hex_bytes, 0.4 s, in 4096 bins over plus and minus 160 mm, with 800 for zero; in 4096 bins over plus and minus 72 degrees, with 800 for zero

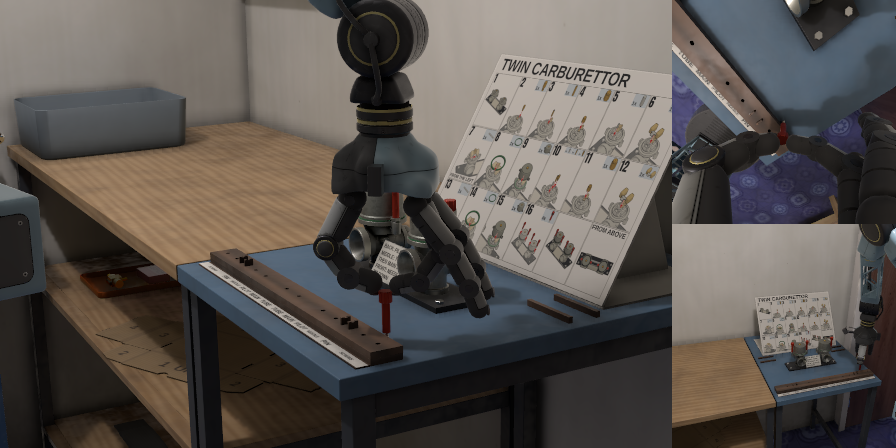R 46 368 1174, 0 100 1, 98 0 -22, 7, tips 0 -17 158, 30 103 172, 0 13 160, -30 103 172. Base. Camera 1232, -1 24 97, 100 3 0

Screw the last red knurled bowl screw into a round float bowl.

7F88006F8800800800FFF8008008008007D28158008008008007D2815800800800
